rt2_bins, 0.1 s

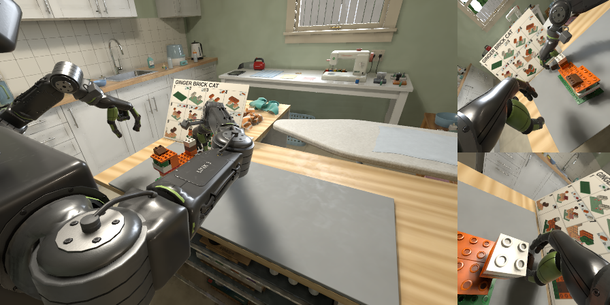R 607 119 43, 0 3 -100, 44 90 2, 45, tips 15 17 125, 24 77 125, 6 77 125, -10 40 66, -22 39 60. L 399 256 194, 1 0 -100, -99 14 -1, 45, tips 15 -17 124, 23 -77 126, 6 -77 125, -10 -40 66, -22 -40 59. Base. Camera 0 -407 490, 72 47 -51, 52 -86 -6

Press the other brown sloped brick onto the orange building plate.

0 128 128 125 128 128 128 158 128 130 128 128 128 128 128 128 128 128 128 128 128 128 128 128 128 128 128 128 128 135 128 128 128 128 128 128 128 128 128 128 128 128 128 128 128 128 128 128
